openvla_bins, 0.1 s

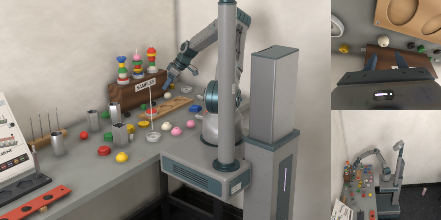R 7 -122 2147, -48 74 48, -30 37 -88, 53. Base. Camera 789, -5 -92 -39

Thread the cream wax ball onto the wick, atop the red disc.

130 137 133 128 128 128 122 128 128 128
